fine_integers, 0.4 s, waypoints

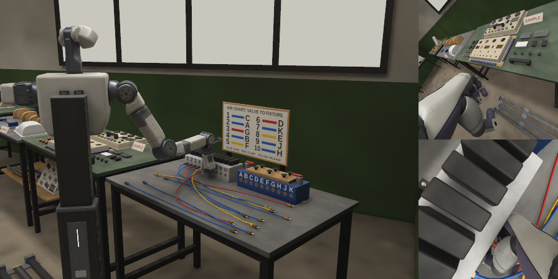R 373 -639 31, 61 29 -74, -60 -44 -67, 2, tips 17 34 106, 19 57 108, 7 45 62, -10 44 55, -22 42 51. L 502 254 317, 0 0 -100, -100 0 0, 15, tips 17 -25 106, 17 -68 107, 6 -44 74, -10 -40 66, -21 -39 60. Base. Camera -1789 -329 728, 96 -15 -22, -15 -99 0
37301,-63903,3118,-21882,11802,-5637,154,1725,3440,10612,1868,5674,10831,655,4514,6244,-1039,4365,5549,-2209,4181,5059,50191,25416,31658,22208,-22206,6,1549,1701,-2543,10627,1722,-6834,10745,649,-4350,7447,-997,-3976,6620,-2095,-3873,5955,0,0,0

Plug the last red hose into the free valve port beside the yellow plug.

37208,-64016,3113,-22015,11683,-5658,781,1601,2908,10606,1840,6250,10890,657,4513,6252,-1054,4376,5536,-2222,4166,5072,50173,25350,31688,22209,-22209,10,1610,1641,-2463,10632,1698,-6870,10699,649,-4353,7455,-1004,-3968,6615,-2061,-3877,5961,0,0,3
